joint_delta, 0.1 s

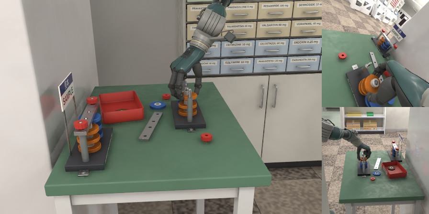R joints 75 38 -107 109 39 -43 53, 488 2 83, -1 -1 -100, 76 65 -1, 48, tips 15 12 124, 24 75 125, 6 76 125, -10 42 56, -22 42 51. Torso joints 825. Camera 452 920 406, 12 -92 -37, -99 -12 -3

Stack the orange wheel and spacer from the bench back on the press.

R497501500500496501501485t501520497i499489498m500490498r500500500l501499500
